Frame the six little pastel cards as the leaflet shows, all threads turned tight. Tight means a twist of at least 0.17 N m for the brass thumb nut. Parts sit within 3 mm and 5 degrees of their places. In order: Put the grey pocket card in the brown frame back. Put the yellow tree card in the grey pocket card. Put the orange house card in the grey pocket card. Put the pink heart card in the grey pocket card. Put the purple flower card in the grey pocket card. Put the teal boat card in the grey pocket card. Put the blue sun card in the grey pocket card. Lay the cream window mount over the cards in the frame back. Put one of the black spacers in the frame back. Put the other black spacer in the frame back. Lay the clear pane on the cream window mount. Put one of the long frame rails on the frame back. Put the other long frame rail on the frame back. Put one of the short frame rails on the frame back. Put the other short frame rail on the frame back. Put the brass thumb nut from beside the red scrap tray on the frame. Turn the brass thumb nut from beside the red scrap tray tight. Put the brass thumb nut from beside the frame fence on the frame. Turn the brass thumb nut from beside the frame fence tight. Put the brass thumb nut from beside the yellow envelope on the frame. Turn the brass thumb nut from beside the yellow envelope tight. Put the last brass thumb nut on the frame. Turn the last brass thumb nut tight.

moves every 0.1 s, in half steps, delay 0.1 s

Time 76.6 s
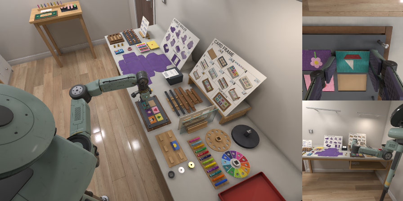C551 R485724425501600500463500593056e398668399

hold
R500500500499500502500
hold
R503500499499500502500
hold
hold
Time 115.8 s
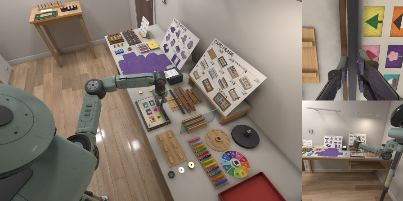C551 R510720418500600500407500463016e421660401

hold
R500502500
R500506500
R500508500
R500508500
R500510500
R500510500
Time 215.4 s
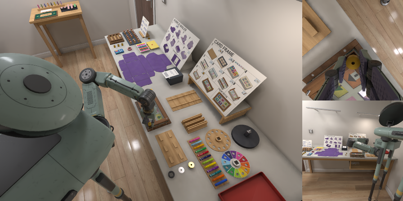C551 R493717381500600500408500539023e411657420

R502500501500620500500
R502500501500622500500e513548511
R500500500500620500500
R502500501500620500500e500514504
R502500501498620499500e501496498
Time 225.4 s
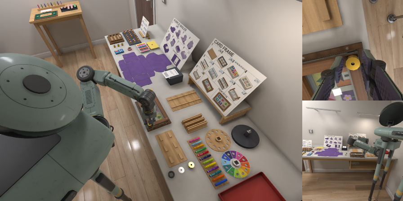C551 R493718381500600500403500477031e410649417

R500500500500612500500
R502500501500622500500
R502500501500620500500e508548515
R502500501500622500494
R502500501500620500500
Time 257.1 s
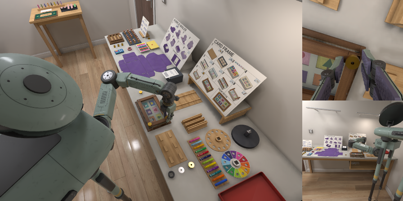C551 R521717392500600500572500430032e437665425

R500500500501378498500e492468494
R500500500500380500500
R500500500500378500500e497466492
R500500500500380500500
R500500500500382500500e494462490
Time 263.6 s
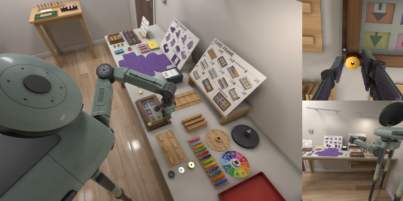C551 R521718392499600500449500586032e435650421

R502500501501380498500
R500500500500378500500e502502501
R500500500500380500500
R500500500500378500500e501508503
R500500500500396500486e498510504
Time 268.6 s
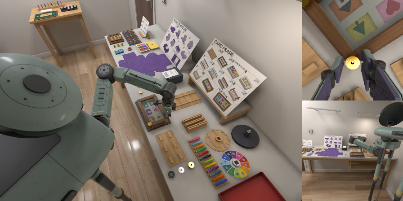C551 R521718392500600500512500599032e435650422

R500500500500382500500
R500500500500382500500e500498500
R500500500500378500500e499506502
R500500500500380500500
R500500500500380500500e501508503
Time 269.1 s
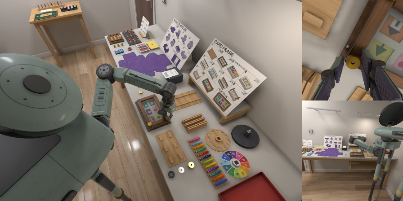C551 R521718392500600500417500556032e435651422

R500500500500380500500
R500500500500378500500e500500500
R500500500500394500486e499506502
R500500500500480500500
R500500500500566500500
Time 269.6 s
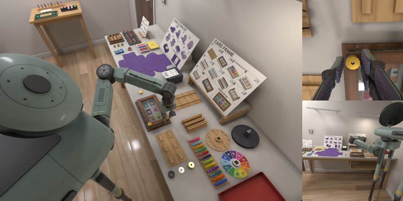C551 R521718392500600500407500463028e435651422

R500500500500610500500
R500500500500618500500e503532508
R500500500500622500500
R500500500500622500494e504530506
R500500500500622500500
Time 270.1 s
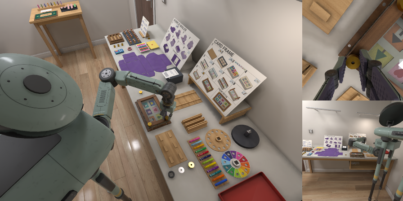C551 R521718392500600500419500558023e436660424

R500500500500620500500e505526504
R500500500500622500500
R500500500500620500500e503522504
R500500500500620500500
R500500500500620500500
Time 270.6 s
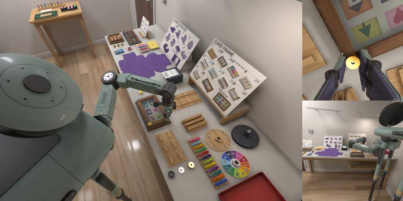C551 R521718392500600500516500599023e437668425

R500500500500620500500e504520502
R500500500500622500500e498492499
R500500500500620500500e496482498
R502500501500618500500
R502500501500622500500e504518502
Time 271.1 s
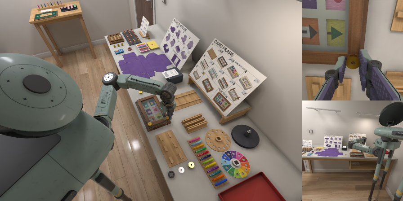C551 R521718392500600500595500532023e437670426

R502500501500624500500e502508501
R502500501500622500500e496482498
R502500501500618500500e498490499
R503500499500620500500e502508501
R503500499500620500500
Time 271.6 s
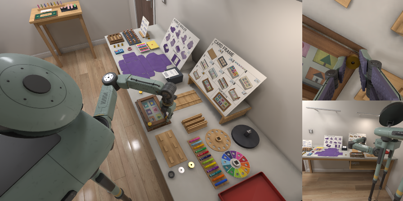C551 R520718392500600500570500429023e437670426

R501500498500620500500e506520501
R501500498500614500500
R501500498500572500500
hold
hold
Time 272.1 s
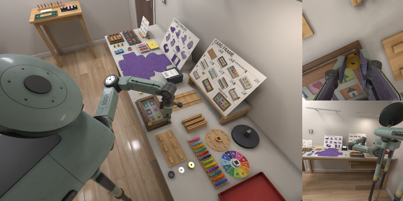C551 R521718392500600501491500400023e439675426

hold
R501500498498452499510e496490500
R501500498498402499509
R500500500500380500500e494476499
R499502502500376500500
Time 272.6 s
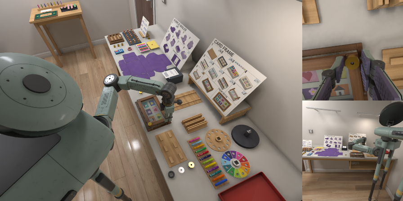C551 R521718392500600500535500407032e438673426

R500500500500380500500e495472497
R498500499500378500500
R500498500500382500500e495474497
R500500500500380500500
R500500500500378500500e495472496
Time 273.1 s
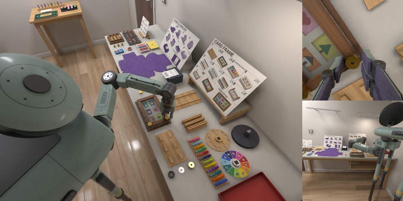C551 R521718392500600500599500490032e437667425

R500500500500380500500
R500498500500378500500e494468495
R500500500500380500500
R500500500500380500500e495466493
R500500500500380500500
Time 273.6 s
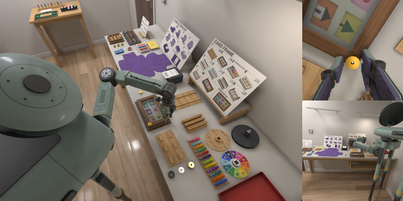C551 R521718392499600500554500584032e436659424

R500500500500380500500e495464491
R500500500500380500500
R500500500501380498500
R500500500501378498500e496496498
R500500500500378500500
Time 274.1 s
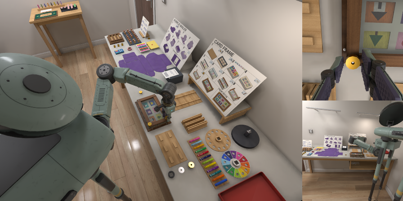C551 R521718392500600500450500586032e435651422

R500500500498380499500e501498498
R500500500500382500500e500500500
R500500500500380500500
R500500500500378500500e502504501
R500500500500394500486
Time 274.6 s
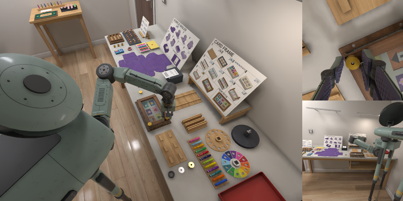C551 R521718392500600500400500494032e435650421

R500500500500476500500
R500500500500568500500
R500500500500612500500
R500500500500620500500e502536510
R500500500500622500500
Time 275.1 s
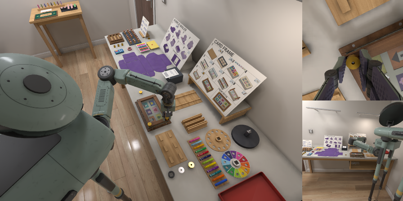C551 R521718392500600500402500518023e436655423

R500500500500616500494e504528506
R502500501500590500500
R500500500500496500500
hold
hold
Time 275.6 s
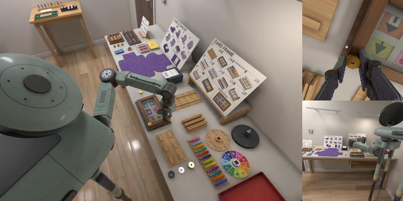C551 R521718392500600500424500565023e436661424

hold
hold
R499500497500514500490
R499502497500530500500
R499502497500538500500
R498502499499536502500e502504501
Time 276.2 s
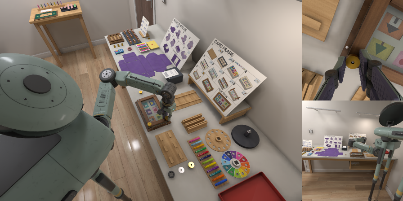C551 R521718392500600500430500571023e436662425

R498502499499528502500
R500502500500518500500
R500500500500514500500
R500500500500514500500
R500500500500512500500
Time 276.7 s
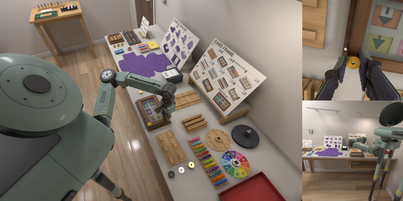C551 R520718392500600500447500585023e436663425

R500500500500512500500
R500500500500514500500
R500500500500514500500
R500500500500514500500
R500500500500512500500
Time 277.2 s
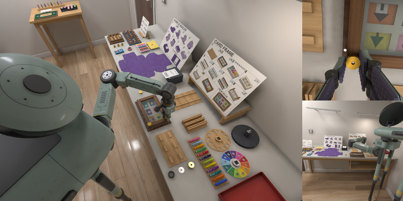C551 R520718392500600500457500590023e437664425

R500500500500512500500
R500500500500514500500
R500500500500524500500
R500500500500534500500e500502500
R502500501500538500500
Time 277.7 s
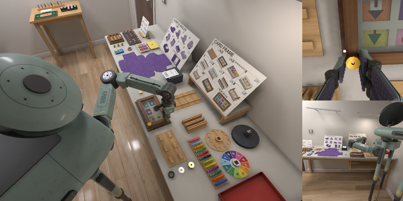C551 R520718392500600500470500595023e437665425

R502500501500538500500
R502500501500536500500
R501500498500536500500
R501500498498538499500
R501500498498538499500
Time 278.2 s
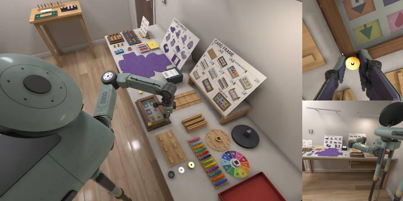C551 R520718392499600500503500600023e437667425

R500500500500498500500
hold
hold
hold
hold
R500500500500500500511
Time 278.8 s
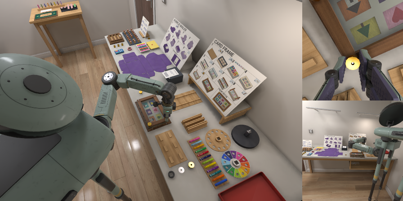C551 R520718392499600500509500600023e437668425

hold
hold
hold
hold
hold
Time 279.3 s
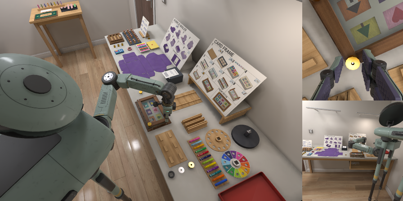C551 R520718392499600500509500600034e437668425

R501486503500496500500
R501472507501490498500
R504468515501480498500
R505474522501470498500e493476497
R507480532500460500500e493478497
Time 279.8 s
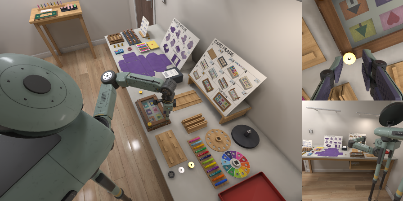C551 R521713394500600500498500600034e437666425

R510484540500450500500e495484497
R512484550500436500500e493478497
R513482557500426500500
R514478564500418500500
R514476569500412500500e501474494
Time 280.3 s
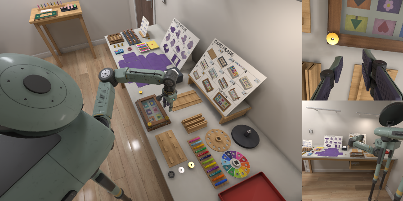C551 R524708407500600500446500584034e436660424

R515476571501412498500e503470493
R516476570501412498500e508472493
R515476571500408500500e512474493
R514478569500410500500e517476493
R514478564502416501500e521478492
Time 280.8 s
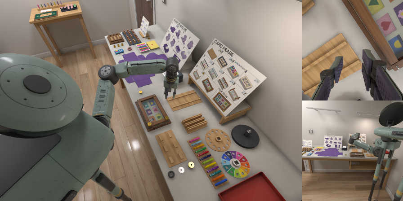C551 R528701426500600499401500516034e437653422

R514480560502422501500e521480492
R513480555503430499500e519484493
R511484547501438498500e518488495
R507488537500452500500e518490495
R506490529502462501500
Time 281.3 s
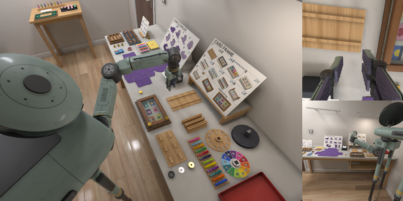C551 R531696440500600499412500453034e443649421

R506492520503474499500
R503496512501484498500
R501498507500492500500
hold
hold
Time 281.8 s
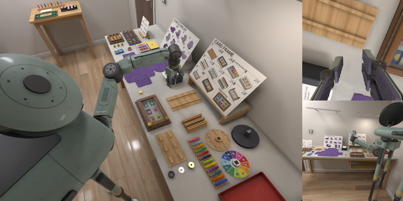C551 R532695444500600500422500438034e445648420

hold
B501501500
B502503500
B504505500
B507508500
B510512500
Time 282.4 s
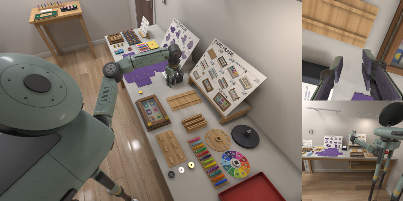C551 R531695446500600500422500438034e445648421

B512515500
B514518500
B517520500
B519522500
B521525499
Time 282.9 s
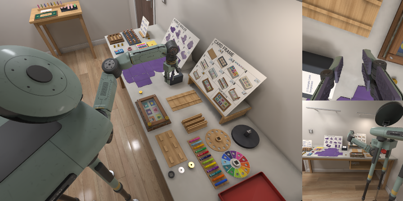C551 R528695456500600500422500438034e442648431

B523528499
B525530500
B527532500
B529535500
B530537499
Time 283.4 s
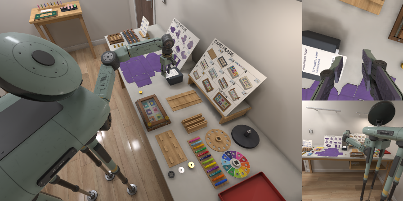C551 R523695474500600500422500438034e437648450

B532539500
B532539500
B534541500
B535542499
B537544499
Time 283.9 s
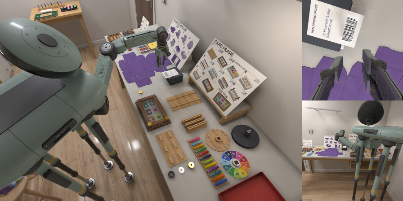C551 R515695499500600500421500438034e429648475

B537545499
B538546500
B538546500
B539547500
B538547499
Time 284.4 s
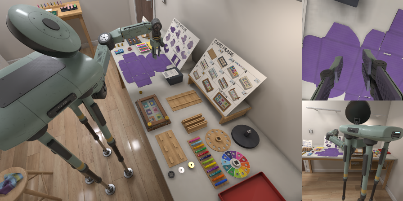C551 R506695529500600500421500438034e420648505

B539547499
B539547499
B538546500
B538546500
B537545500
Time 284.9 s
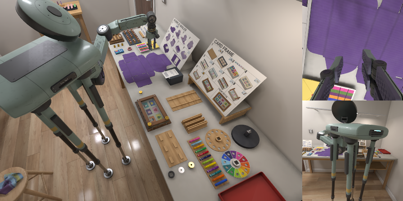C551 R498695560500600500421500438034e411648536

B537544499
B536543499
B535542500
B532539500
B531538500
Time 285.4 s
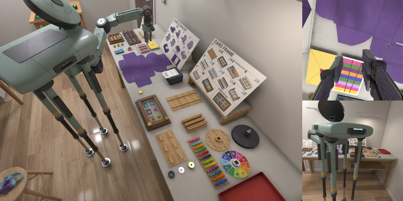C551 R489695589500600500421500439034e403648565

B530537499
B529535499
B527533500
B525530500
B523528500
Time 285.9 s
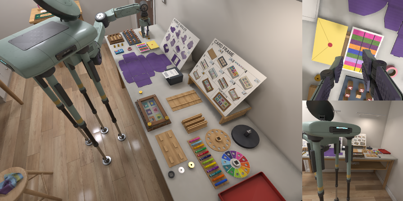C551 R482695612500600500421500439034e396648589

B522526500
B519523500
B517521499
B514517499
B512515500
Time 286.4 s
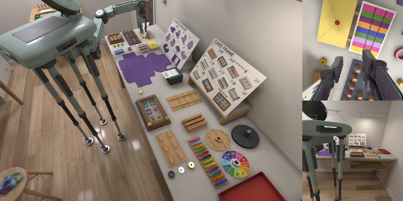C551 R477695629500600500421500439034e391648605

B510512500
B508509500
B505506500
hold
hold
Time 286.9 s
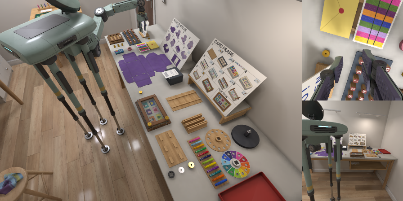C551 R475695636500600500421500439034e389648612

hold
hold
hold
hold
hold
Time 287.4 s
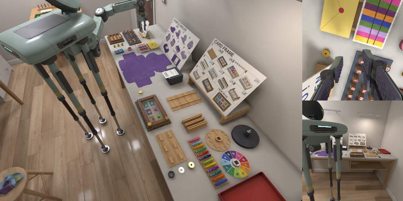C551 R475695636500600500421500439034e389648612

R504506506504498495500
R507514512509494491492
R511526519516492485500
R516534527522488477485
R521540535527486471500
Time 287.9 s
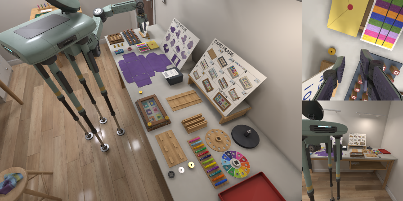C551 R477699639508599509424512436024e386649613

R523544540531484468489e455512505
R525548541533484467500
R526546539533484467486
R526548539530484470500
R526548539524488474500
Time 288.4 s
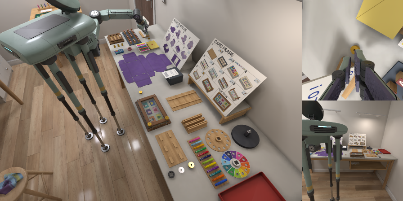C551 R484711649531587539443550435003e375653615

R527550535515492483500e509532509
R526552534509496491500e521530508
R522544528
R514536522
R511524514
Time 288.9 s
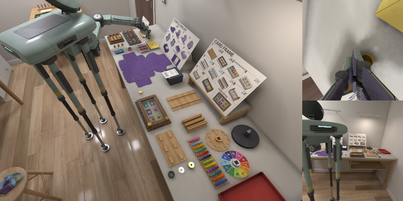C551 R490723658538579548452561437000e377662617

R508518511
R505510507
hold
hold
hold
hold
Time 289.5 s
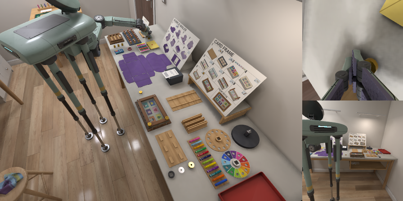C551 R491727660538579548452561438000e380665618

R495500496
R491500491
R487498485
R484498479e487488498
R482500473e481486498
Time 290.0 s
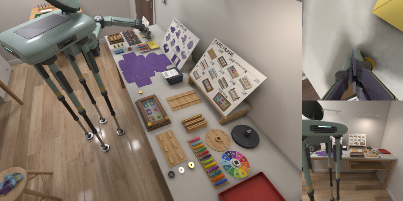C551 R489726657538579549452561438000e378665617

R480500473e481490498
R478502472e477494498
R480500473e481494498
R484496479
R488490483
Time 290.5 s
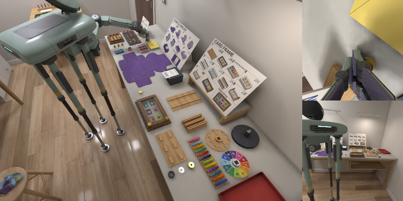C551 R484726650538579549452562438000e372662617

R494482490496500503500
R495474496493500505510
R498480499488502512500
R496490498481504517520e523482498
R495494496474506523500
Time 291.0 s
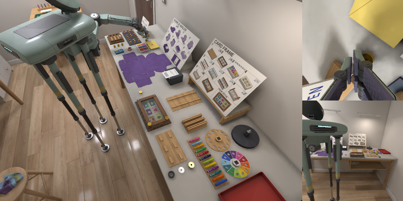C551 R482722648533584543448554434006e372659616

R496492494467506528521
R495492491465506532500
R495492491463506531514
R495494493467506527500
R496494494474506523500
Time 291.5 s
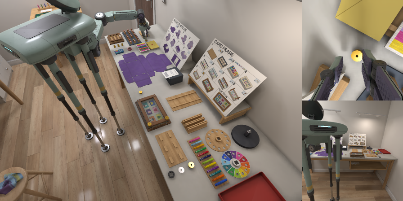C551 R481720646511598513435517426037e385658616

R498494495481504517500
R497496496488502512500e534498494
R498500499495500506500
hold
hold
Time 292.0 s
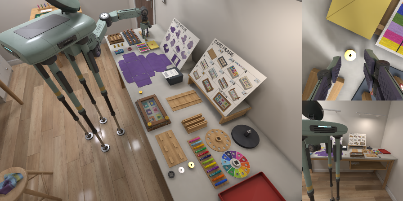C551 R481719645500600500431500427040e395659615

hold
R503512504
R504526506
R504532506
R501530503
